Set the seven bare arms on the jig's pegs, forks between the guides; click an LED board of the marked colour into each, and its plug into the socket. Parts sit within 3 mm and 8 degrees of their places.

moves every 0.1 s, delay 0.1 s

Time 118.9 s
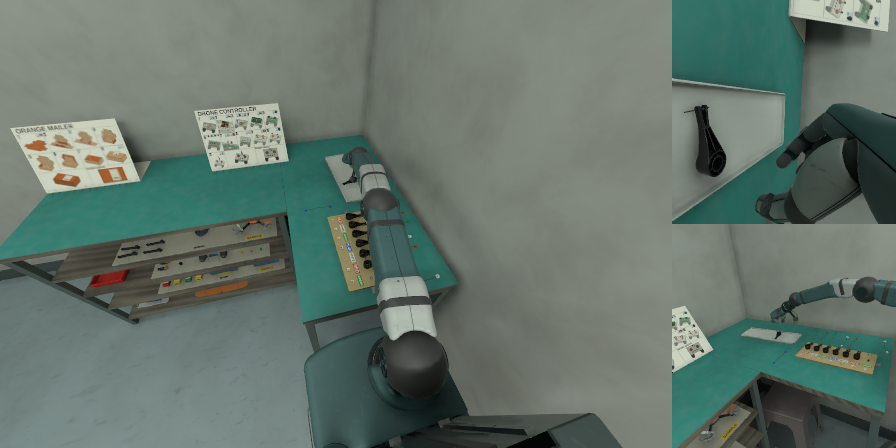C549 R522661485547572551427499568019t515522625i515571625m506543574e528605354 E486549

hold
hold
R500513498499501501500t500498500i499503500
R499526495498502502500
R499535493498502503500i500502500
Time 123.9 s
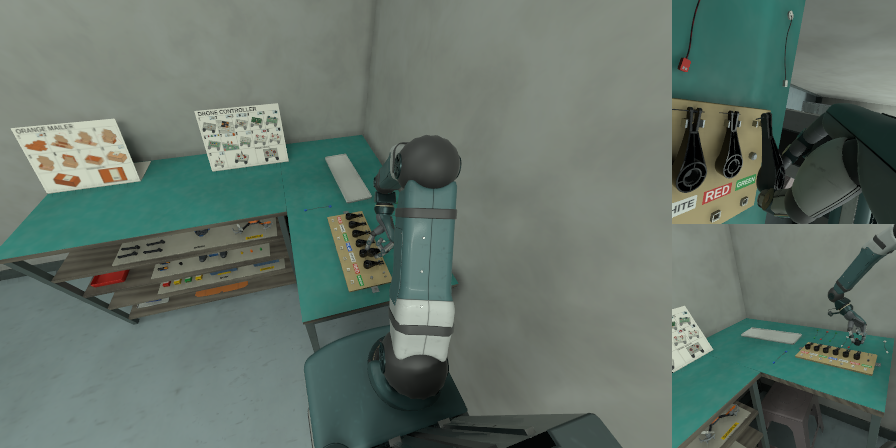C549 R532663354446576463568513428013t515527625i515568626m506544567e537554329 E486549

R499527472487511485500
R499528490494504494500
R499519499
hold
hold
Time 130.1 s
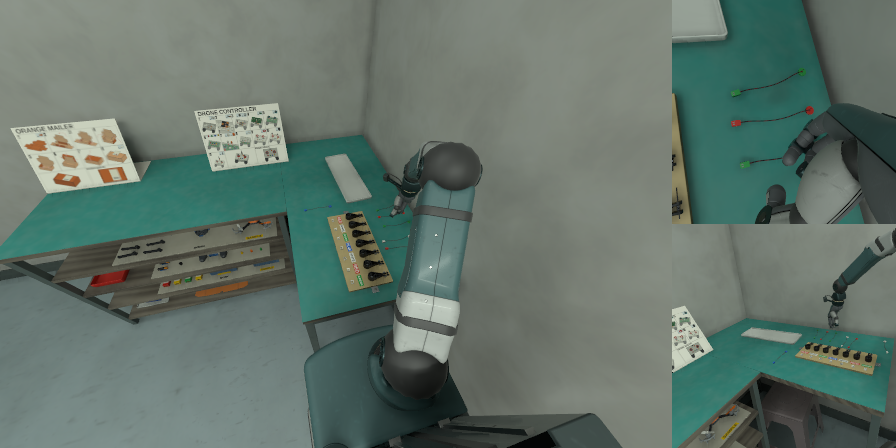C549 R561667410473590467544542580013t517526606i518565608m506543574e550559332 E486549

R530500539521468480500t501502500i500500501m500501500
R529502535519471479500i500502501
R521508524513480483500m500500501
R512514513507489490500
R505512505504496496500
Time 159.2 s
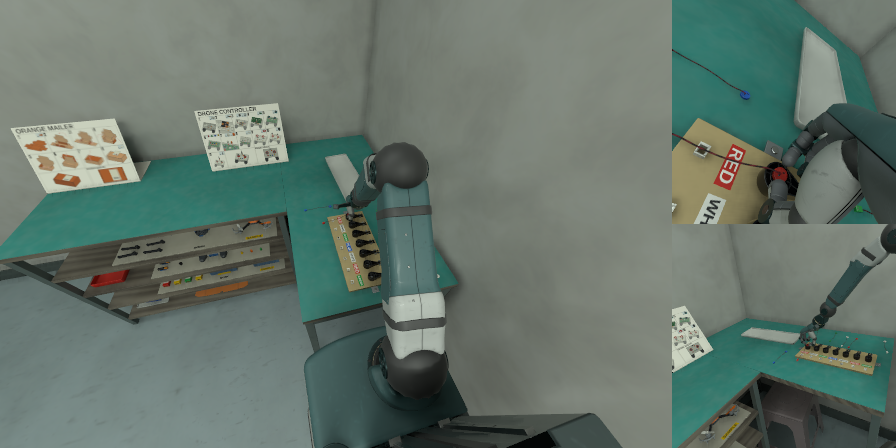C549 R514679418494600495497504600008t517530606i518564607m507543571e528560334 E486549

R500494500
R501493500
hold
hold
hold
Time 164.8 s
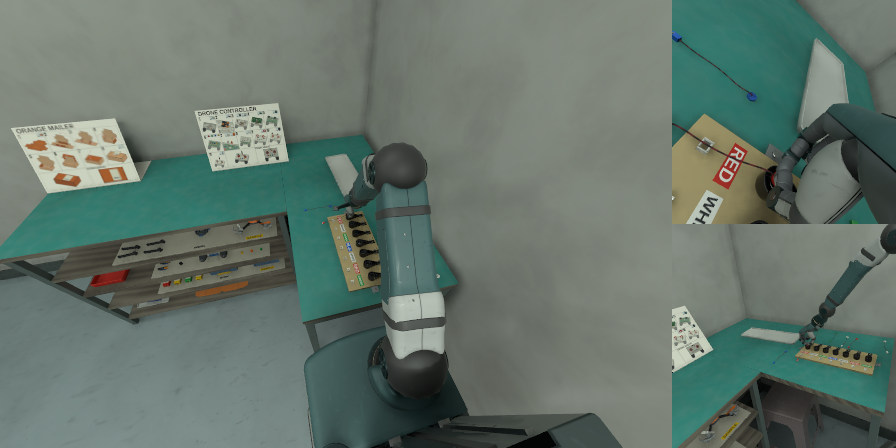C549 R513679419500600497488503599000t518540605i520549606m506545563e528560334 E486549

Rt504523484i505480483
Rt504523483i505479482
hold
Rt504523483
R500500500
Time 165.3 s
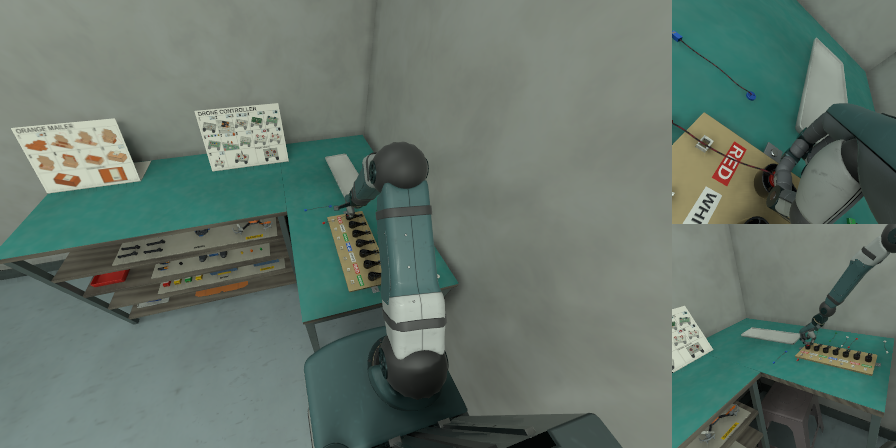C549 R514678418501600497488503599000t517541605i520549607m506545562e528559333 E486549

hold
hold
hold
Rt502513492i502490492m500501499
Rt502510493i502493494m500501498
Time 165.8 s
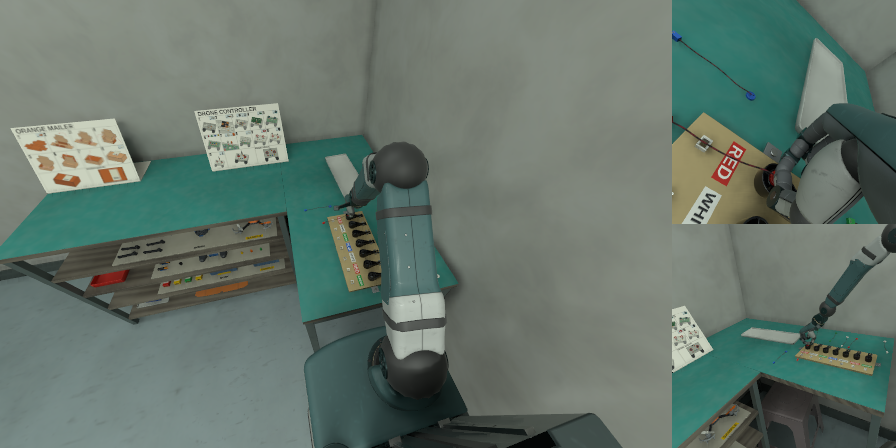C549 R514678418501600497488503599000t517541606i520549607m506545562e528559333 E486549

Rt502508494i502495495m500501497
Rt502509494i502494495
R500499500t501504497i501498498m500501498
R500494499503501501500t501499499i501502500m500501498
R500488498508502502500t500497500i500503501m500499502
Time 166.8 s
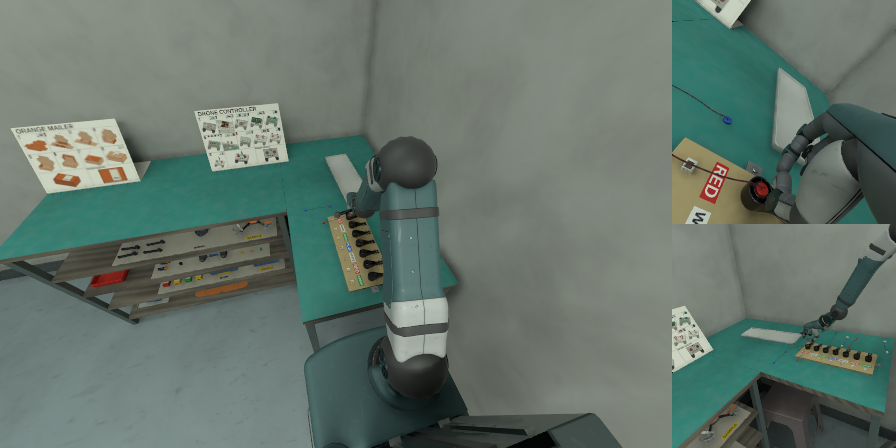C549 R514670417491596528496472596000t518540604i523550606m506544566e529554328 E486549

Rt503518487i501485488m500500497
Rt504514491i503488491m500500497
Rt503509494i503491494m500500497
Rt503506495i502494495
R500500500500500500500t510508497i501503501m500500502
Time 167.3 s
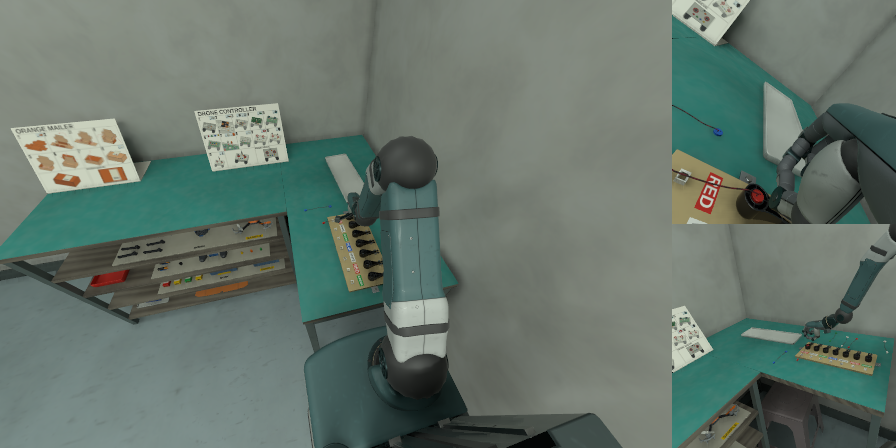C549 R514669417490594533498466594000t516541604i519550606m507545563e529554328 E486549

Rt529519496i497534516m499498527
Rt540532490i502573508m497529558
Rt535541480i504580491m497586552
Rt517542473i508558478m499606516
Rt502533477i507524484
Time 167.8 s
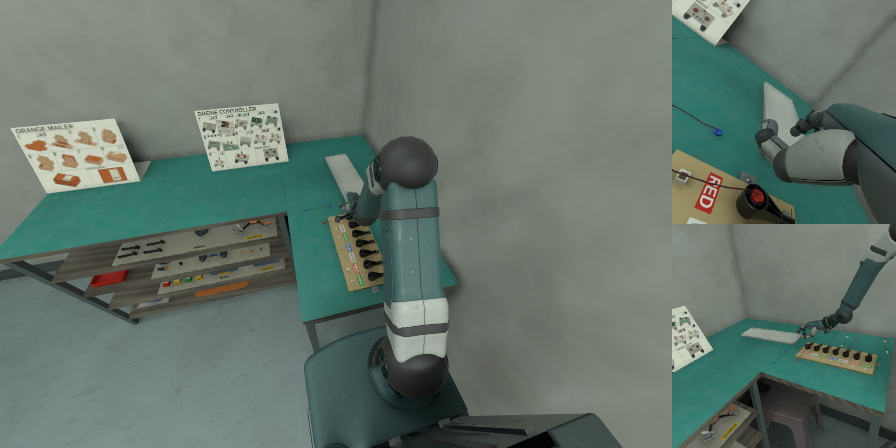C549 R514669417490594533498466594027t561582588i522633607m503616626e529554328 E486549

Rt495521483i504508493m501532482
Rt498506495i499493507m500501499
Rt499491506i492465523m499467516
Rt493474514i491433527m500417505
Rt480461512i494424516m502407471
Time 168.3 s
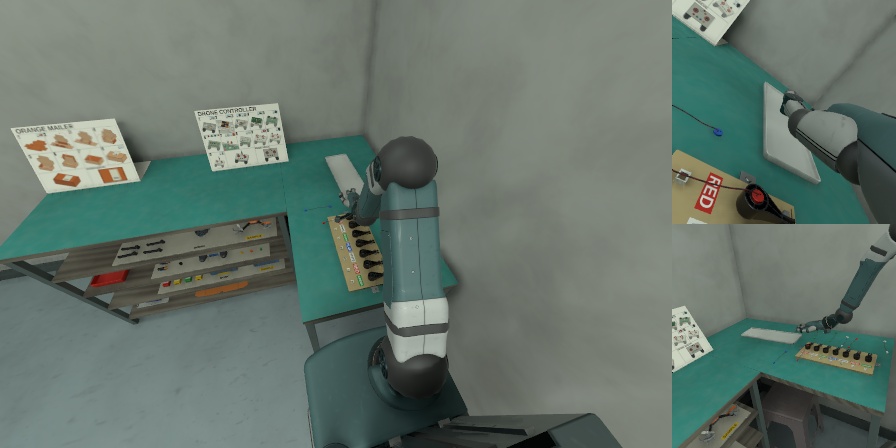C549 R514669417490594533498466594013t557596578i521621617m504627620e529554328 E486549

Rt467454499i499441502m502435453
Rt474468495i500469496m502475462
Rt484481495
Ri500496499m501498493
R500501500t496496498i500497499
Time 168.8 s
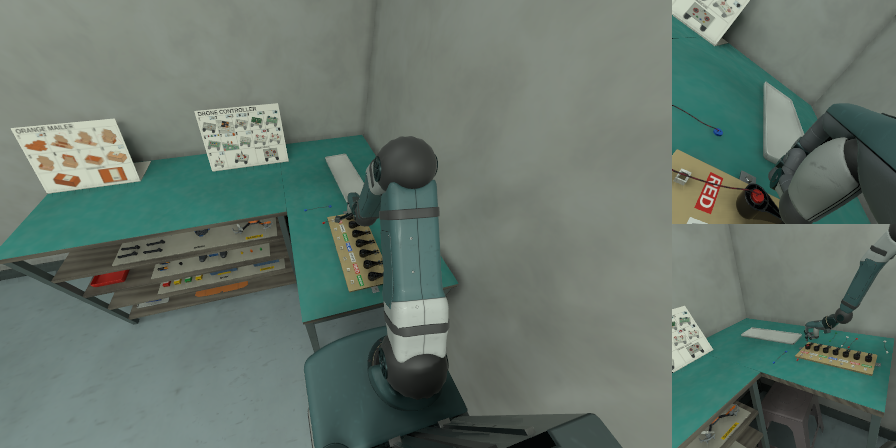C549 R514669417490594533498466594000t524546582i517550625m506543577e529554328 E486549

R501507499m500500497
R502513499
R501514499i500499500
R500511500
R500509500
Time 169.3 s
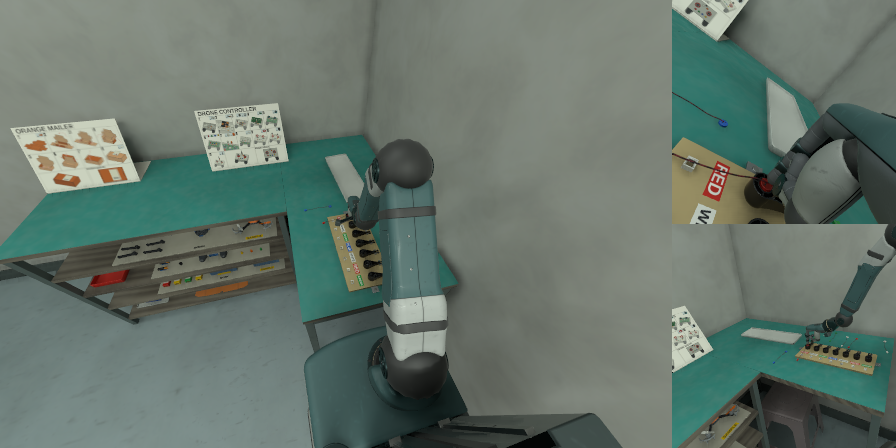C549 R514674417490594533498466594000t521544580i517548625m506543574e528557331 E486549

R501508499
R501507499
hold
hold
hold
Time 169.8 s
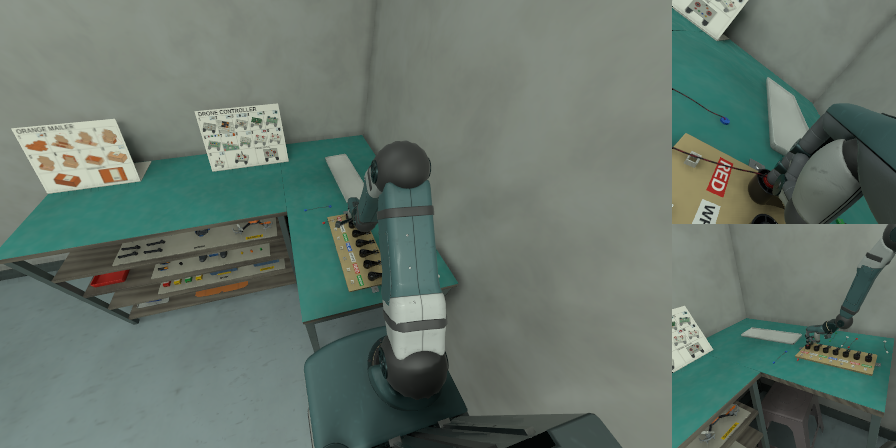C549 R514675417490593534498465594000t521544580i517548625m506543574e528558333 E486549

R500508499
R500509499
R500510499
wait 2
R500511500
R500513500
hold
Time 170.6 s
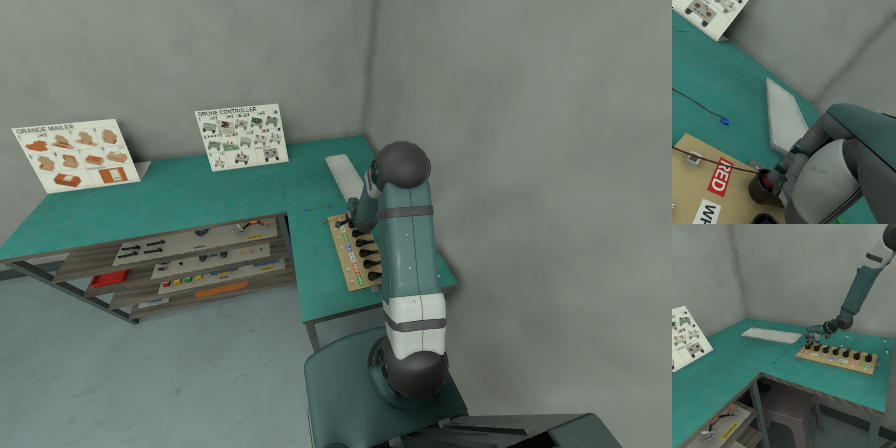C549 R514675418490593535498465593000t521544580i517548625m506543574e528559334 E486549

hold
R500515500
R500517499
hold
hold
R500517500
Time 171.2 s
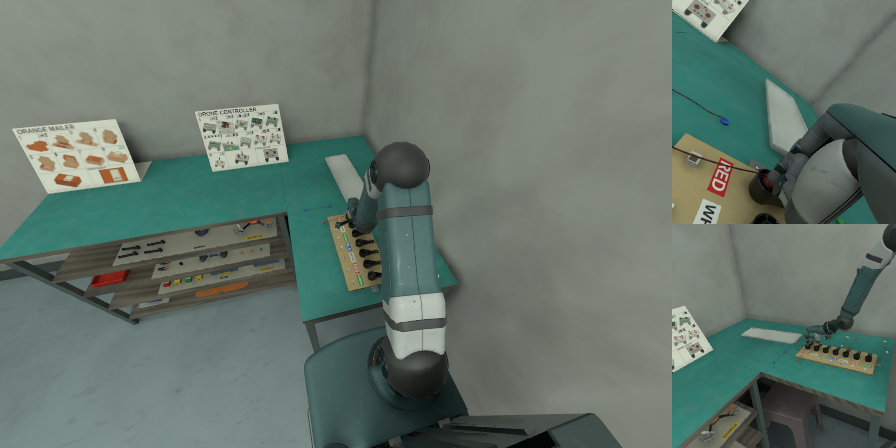C549 R514676418489593536498464593000t521544580i517548625m506543574e528559334 E486549

hold
hold
R500519500
R500521500
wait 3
R500510500
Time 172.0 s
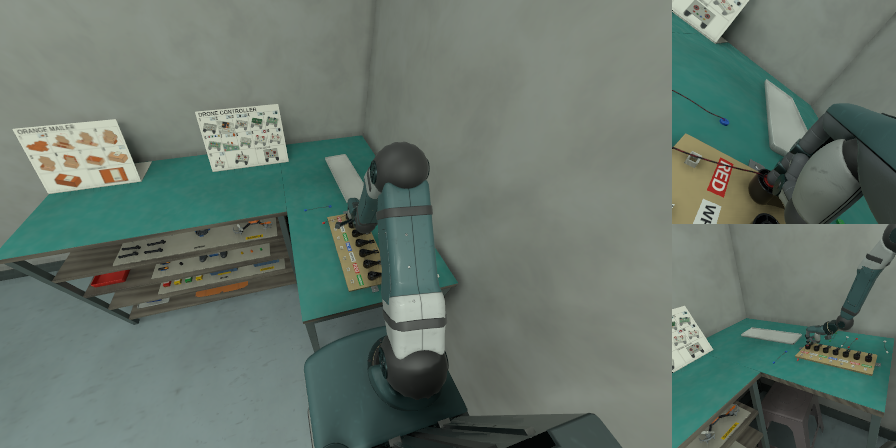C549 R514676418489593536498463593000t521544580i517548624m506543574e528559335 E486549

R500498500
R500486501
R500476500
R500481499
hold
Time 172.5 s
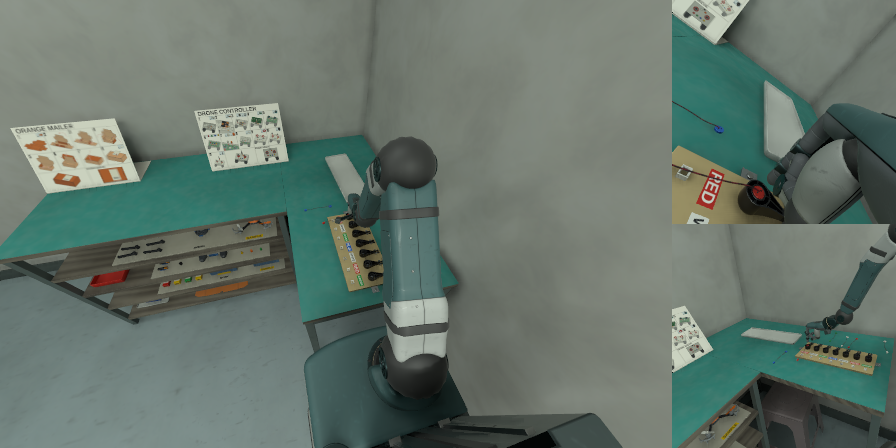C549 R514668417490594534498466594000t521544580i517548624m506543574e529554328 E486549

hold
R501500500
Ri500501500
Rt500500507i499509502
Rt499493527i498526504
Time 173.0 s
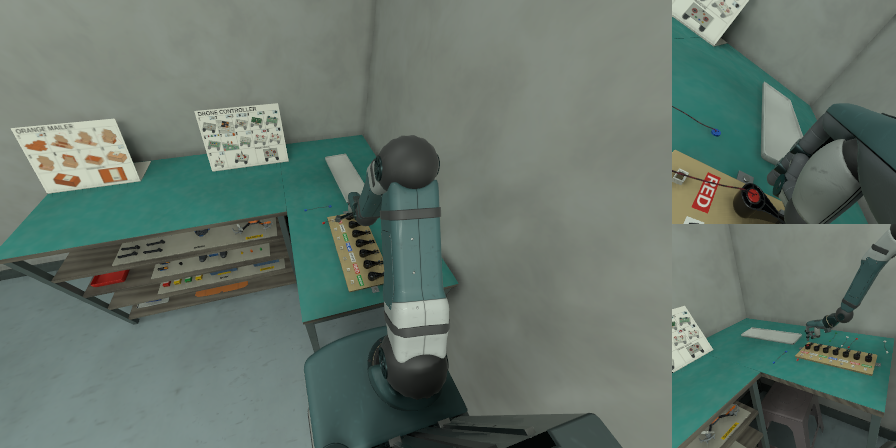C549 R514668417490594533498466594000t521544580i517547624m506543574e529554328 E486549

Rt495471543i496546503
Rt495448535i499547499
Rt496453518i500538495
Rt499469502
Rt500487498
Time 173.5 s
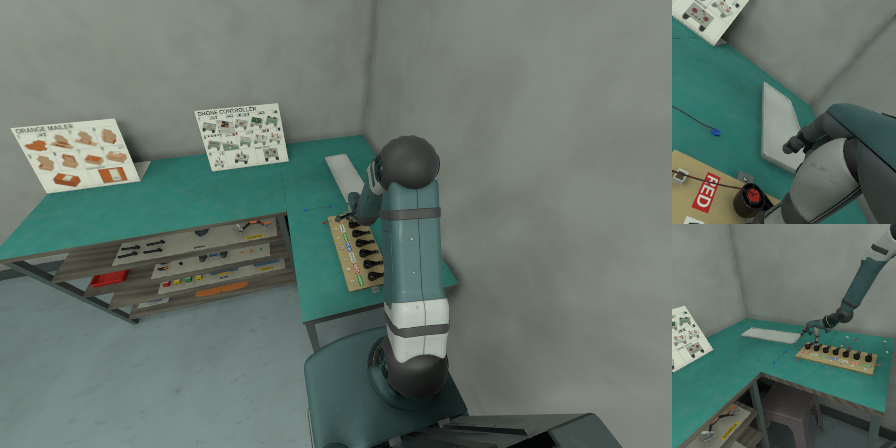C549 R514669417490594533498466594058t515496625i515597626m506543574e529554328 E486549

Ri500507498
hold
R495500499498499500500t500511501i500492500
R482501498493495498500t500516500i500488501
R465501496487491496500t500514498i500487500
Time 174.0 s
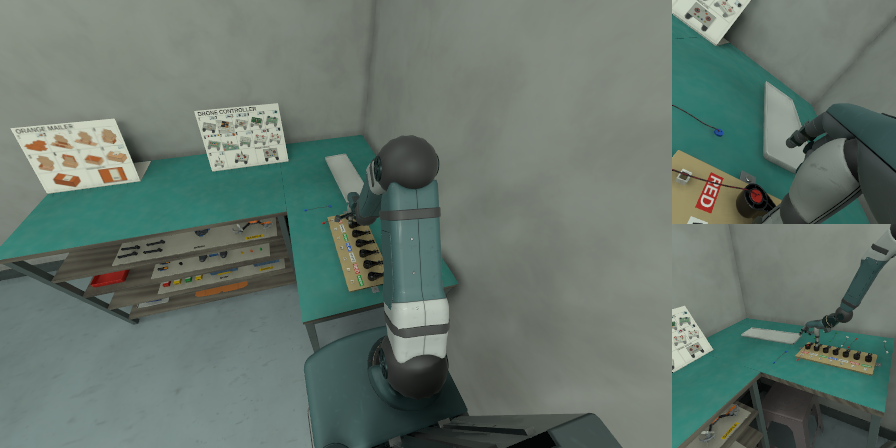C549 R511669416490595529495470595056t516498624i515595626m506543574e527553327 E486549

R448502492481487493500t500511493i500488490
R444505490480486493500t500512486i500488484
R459516492486490495500t500511485i501490484
R480522496493495497500t501511489i501491491
R493516498t501511495i501490497
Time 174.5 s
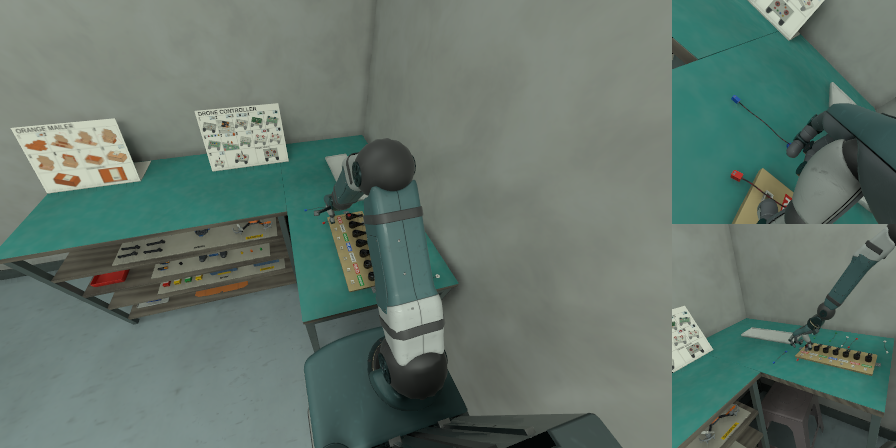C549 R491675412497600502475497597028t516516609i516577609m506543574e519556328 E486549

Rt501509498i501490499
Rt501510499i502488500
Ri501495499
R500500500500500500500i500495500
R500500500i500499500
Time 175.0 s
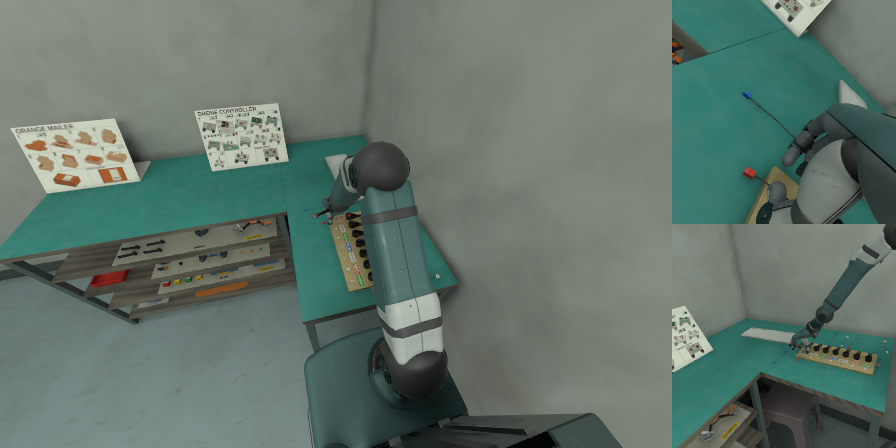C549 R490676411497600502475498597009t518529607i518564608m506543574e518557329 E486549

Rt500499499i501493498m500500499
Rt501508495i503486493m500500497
Rt500502500i500499500m500501500
Rt500507498i500497499m500500499
Rt499498503i498508504m500500502
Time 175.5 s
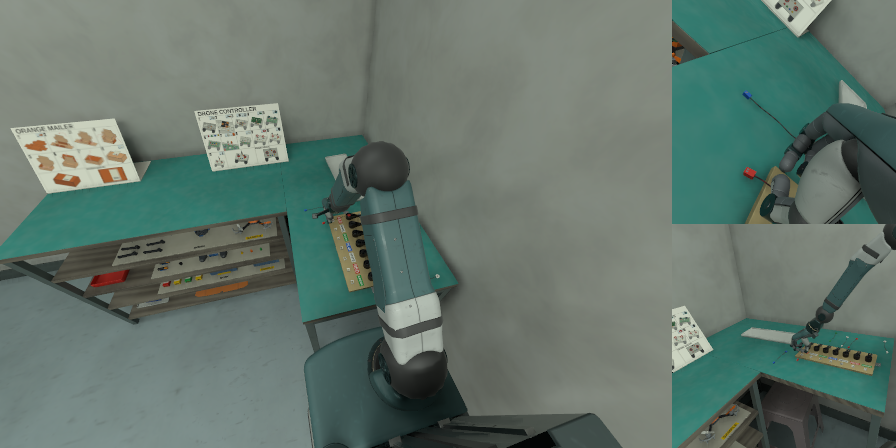C549 R490676411497600502475498597001t518534605i519556605m506544573e518557329 E486549

R497506501500503502500
R494514502499506505500t500497502
R492520503499507506500
R493521503499507506500
R495518501499505504500
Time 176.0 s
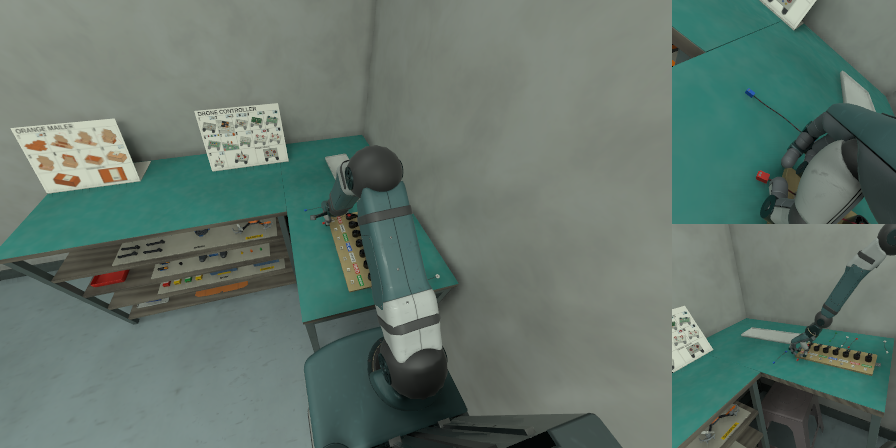C549 R488682412491600501483497598005t518532607i518562608m506543574e517560332 E486549

R498514500500502502500
R499507500
R500503500
Rt500499500
hold
Rt500503501i501496500
Rt500504501i501495500
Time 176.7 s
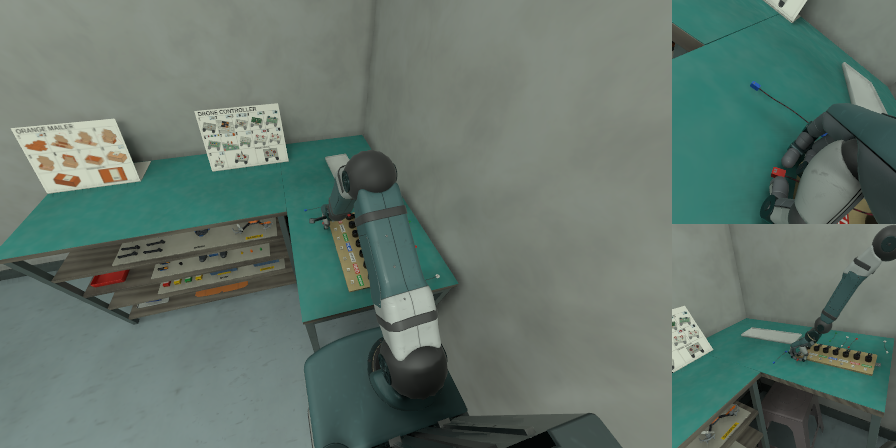C549 R487687412488599501486497599005t518532606i518562608m506543574e516564335 E486549

hold
Rt500503500i500495500
Ri500495500
Ri500495500
Rt500499499i500499499
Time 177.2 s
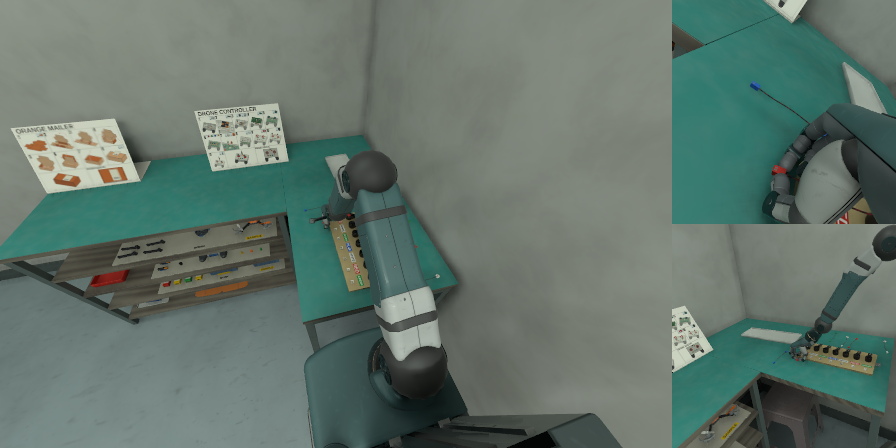C549 R487687413488599501486497599000t518536606i519556608m506543574e516564335 E486549

Rt500501498i500498497m500500498
Rt501504498i501496497m500500497
Rm500500497
Ri501495499m500500497
Rt501504499m500500497
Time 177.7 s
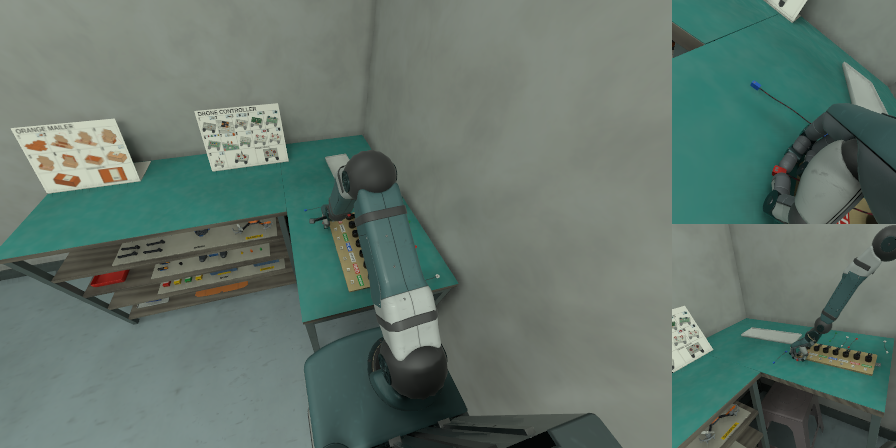C549 R487687412488599501486497599000t518536605i519554607m506543572e516564335 E486549

Rt500505498m500500497
Rm500500497
R500495500
R500488500i501495498m500500497
R504485501501496496500
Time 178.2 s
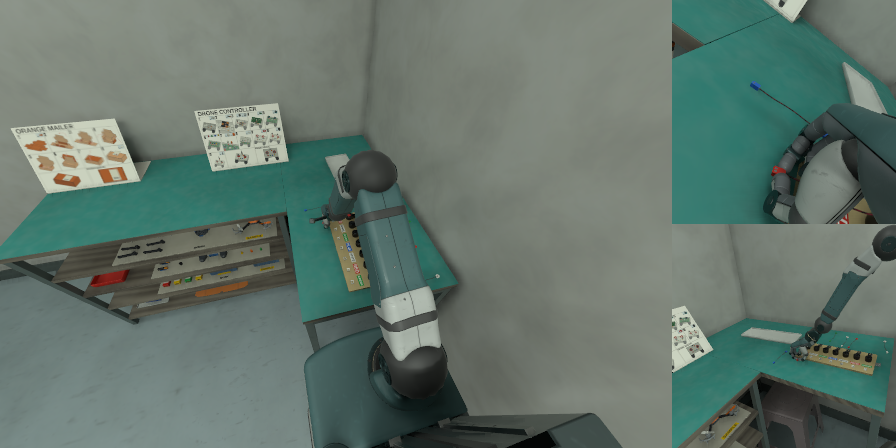C549 R487686412488599501486497599000t518536606i519554608m506544567e516563334 E486549

R510488503503491492500m500500497
R516493506505485487500
R520497507506481483500
R522499506506480482500t501506498i500495497m500501499
R521500505506481482500
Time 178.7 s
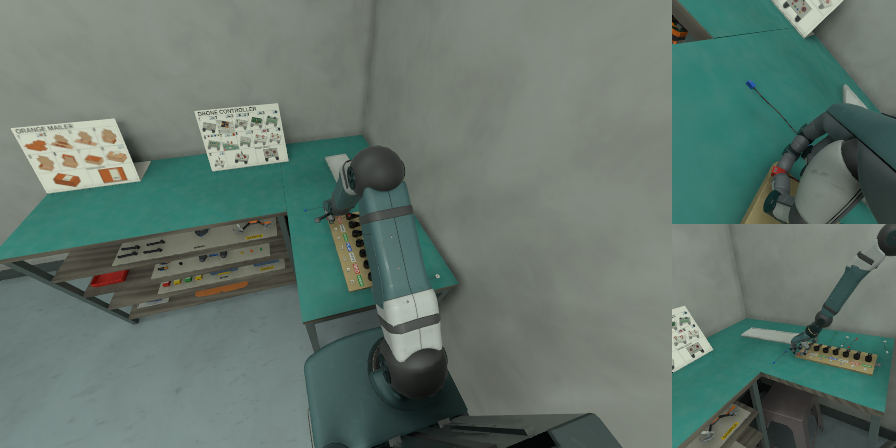C549 R495681415508599508462495592000t518536606i520554608m506544564e519561333 E486549

R515504504504486487500
R509507502502493493500
R504507501501497497500
hold
hold
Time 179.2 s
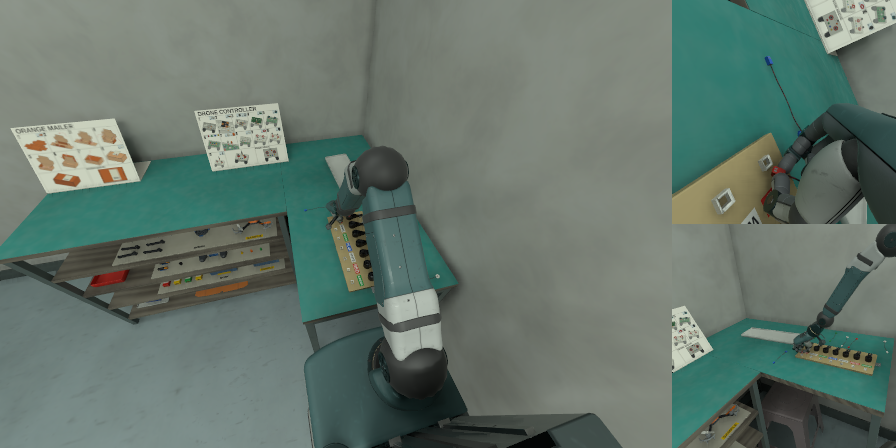C549 R501683417522596516446498584000t518536606i519554608m506545563e520562334 E486549

R499500500
R497501499
R497501499500501501500
R498500499499501501500
R498500499499501501500
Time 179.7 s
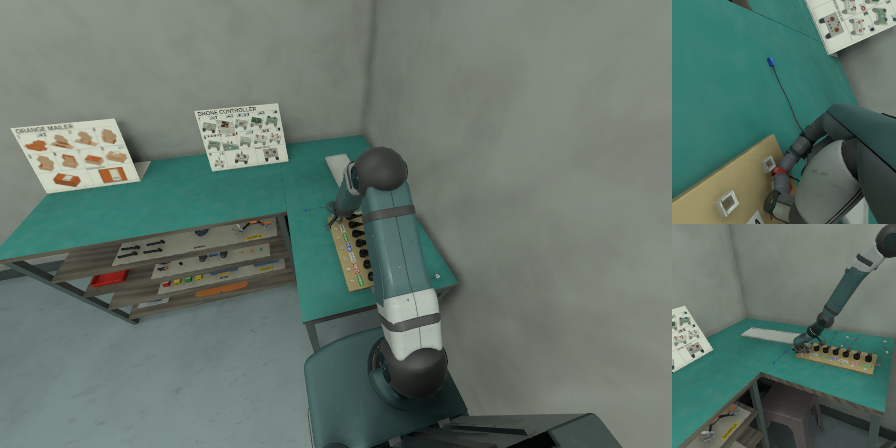C549 R500684417521596516446497584000t518536606i519554608m506545563e520562334 E486549

R498500499499501501500
R498500499
R498499499500501501500
R497499499
R497500499
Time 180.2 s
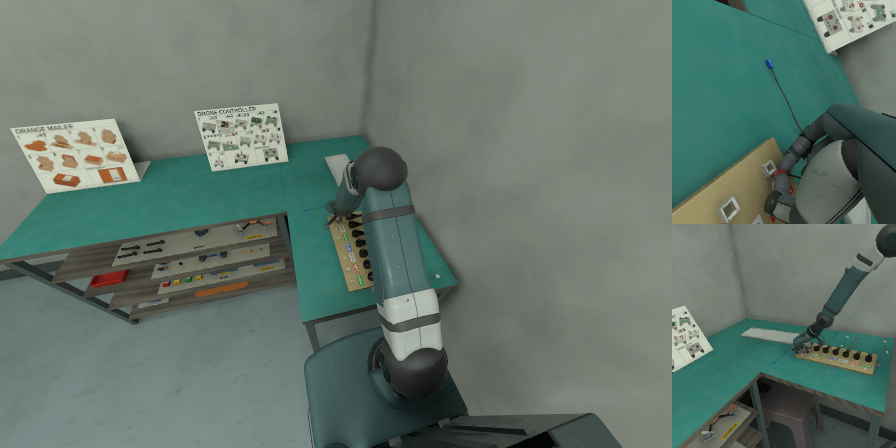C549 R499683416519597515448497585000t517536606i519554608m506545563e519562334 E486549

R497500499
R498500499
Rt501505498
R499500499499501501500t501506497i501493496
R501499499497506504500
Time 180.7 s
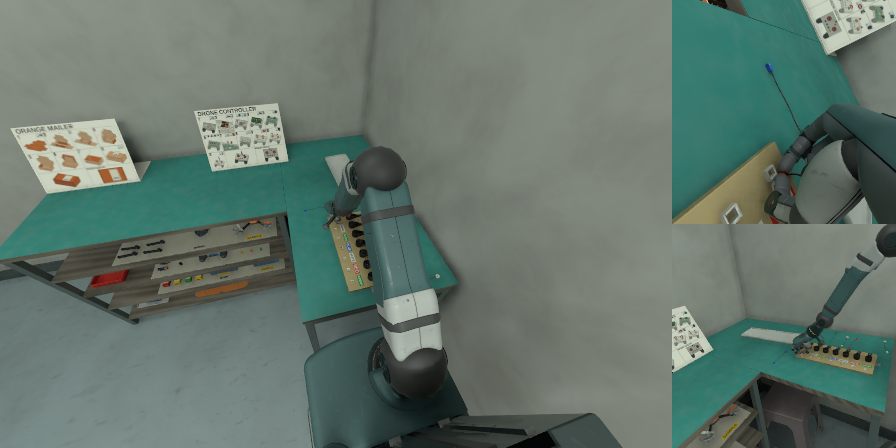C549 R498683416519597515448497585000t517536606i519554608m506545563e519562334 E486549

R503497499496511508500t502506497
R504496499496514509500
R504497499496514510500t502505498i501494497
R502498499496515510500t501503499i501496498
R501499499497514510500m500500501
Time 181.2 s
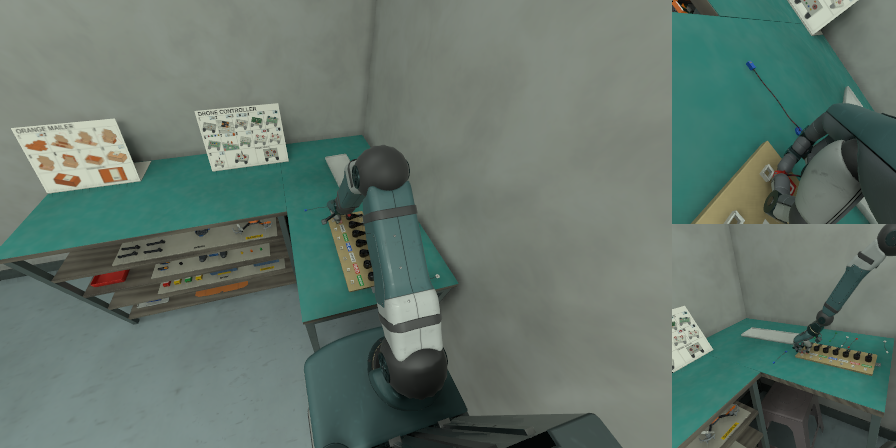C549 R499682415507600505468497595000t517536606i519554608m506545563e521561333 E486549

R501499499499509507500m500500502
Rm500500503
hold
hold
R499500500
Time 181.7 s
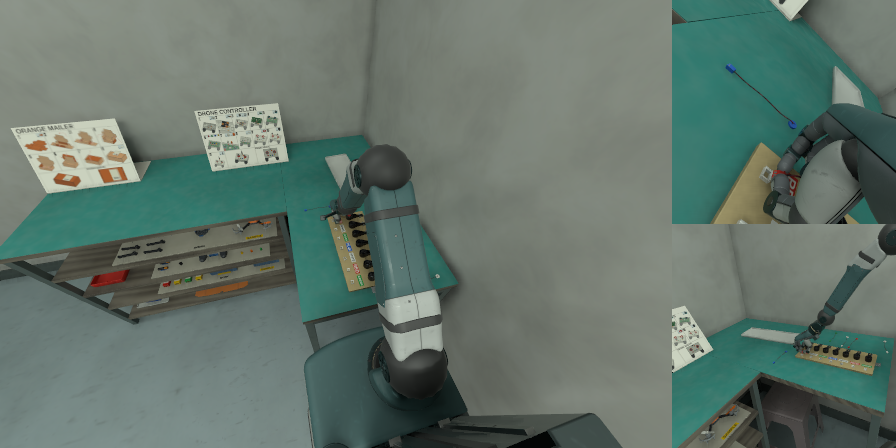C549 R498682415499600503478497598000t517536607i519554608m506544566e521560333 E486549

hold
R498502500
R498503500
R499503500
R499504499499500500500
hold
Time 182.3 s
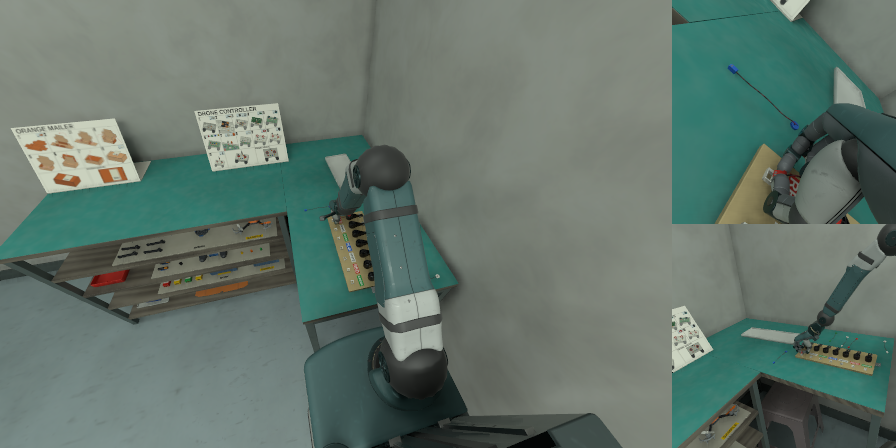C549 R498682415499600503478497597000t517536606i519554608m506545566e520561334 E486549

R498503499t501504498i501496498
R498503499t501505498i501495498m500500499
R498503499i501495497m500500498
Rm500500497
R498501499500500501500
